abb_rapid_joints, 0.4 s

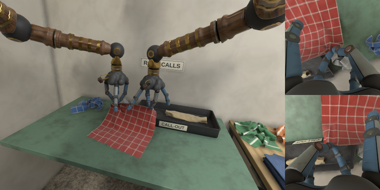R joints 28 84 -113 95 81 -68 32, 668 -71 143, 0 0 -100, 79 62 0, 0, tips 0 -8 179, 128 0 172, 1 11 181, -116 0 177. L joints 39 71 -101 97 69 -82 -6, 669 134 141, 0 1 -100, -38 93 0, 0, tips 0 11 178, 116 0 177, 0 -8 178, -124 0 174. Torso joints 477. Base. Camera -42 -196 485, 90 22 -36, 26 -96 6
T_ROB_R: MoveAbsJ [27.9,83.7,-112.8,94.6,80.9,-67.7,31.8], vmax, fine, tool0;
T_ROB_R: g_MoveTo 0.0;
T_ROB_R: Set_thumb [0.0,-8.0,179.0];
T_ROB_R: Set_index [128.0,0.0,171.7];
T_ROB_R: Set_middle [0.8,10.6,181.0];
T_ROB_R: Set_ring [-115.9,0.0,176.7];
T_ROB_L: MoveAbsJ [38.5,71.3,-101.4,96.7,69.3,-81.6,-6.2], vmax, fine, tool0;
T_ROB_L: g_MoveTo 0.2;
T_ROB_L: Set_thumb [0.0,11.4,177.9];
T_ROB_L: Set_index [115.6,-0.1,177.3];
T_ROB_L: Set_middle [0.4,-8.3,177.9];
T_ROB_L: Set_ring [-123.7,0.1,174.4];
Set_torso [476.6];
Set_base [0.0,0.0,0.0];

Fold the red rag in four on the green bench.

T_ROB_R: MoveAbsJ [29.5,84.0,-112.8,101.1,78.7,-68.7,38.3], vmax, fine, tool0;
T_ROB_R: g_MoveTo 0.4;
T_ROB_R: Set_thumb [0.0,3.3,172.8];
T_ROB_R: Set_index [129.4,0.0,171.5];
T_ROB_R: Set_middle [-0.1,-8.9,169.2];
T_ROB_R: Set_ring [-116.0,0.0,176.3];
T_ROB_L: MoveAbsJ [40.2,70.8,-102.6,100.2,68.2,-81.8,-6.0], vmax, fine, tool0;
T_ROB_L: g_MoveTo 0.0;
T_ROB_L: Set_thumb [0.0,2.6,172.8];
T_ROB_L: Set_index [116.0,-0.1,176.8];
T_ROB_L: Set_middle [0.0,4.5,170.2];
T_ROB_L: Set_ring [-128.7,0.1,170.9];
Set_base [0.1,0.1,0.0];
